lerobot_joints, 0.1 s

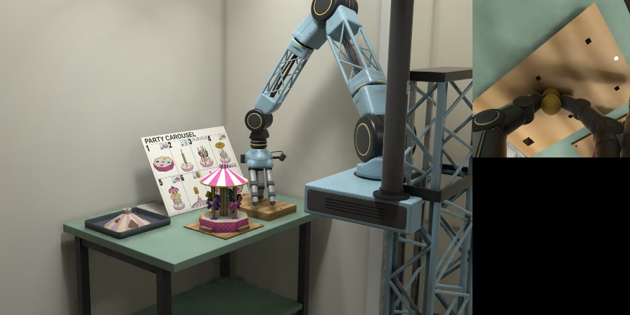R joints 37 38 27 118 -34 31 -123, 609 -146 57, 0 0 -100, -73 68 0, 21, tips 0 -23 175, 30 115 165, 0 21 177, -30 117 164. Torso joints 502. Camera -665 1568 618, 61 -76 -19, -78 -63 1
{"j1.pos": 36.8, "j2.pos": 38.1, "j3.pos": 26.9, "j4.pos": 118.5, "j5.pos": -33.5, "j6.pos": 30.7, "j7.pos": -122.6, "grip.pos": 14, "thumb_x.pos": 0.0, "thumb_y.pos": -23.4, "thumb_z.pos": 175.1, "index_x.pos": 30.3, "index_y.pos": 115.4, "index_z.pos": 165.0, "middle_x.pos": 0.0, "middle_y.pos": 20.8, "middle_z.pos": 177.2, "ring_x.pos": -30.3, "ring_y.pos": 116.8, "ring_z.pos": 163.6, "t1.pos": 502.0}

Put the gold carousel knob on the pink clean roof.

{"j1.pos": 38.8, "j2.pos": 36.0, "j3.pos": 29.7, "j4.pos": 119.4, "j5.pos": -33.1, "j6.pos": 32.6, "j7.pos": -126.5, "grip.pos": 4, "thumb_x.pos": 0.0, "thumb_y.pos": -15.1, "thumb_z.pos": 172.4, "index_x.pos": 30.3, "index_y.pos": 109.9, "index_z.pos": 169.0, "middle_x.pos": 0.0, "middle_y.pos": 8.4, "middle_z.pos": 173.3, "ring_x.pos": -30.3, "ring_y.pos": 108.8, "ring_z.pos": 169.6, "t1.pos": 502.1}
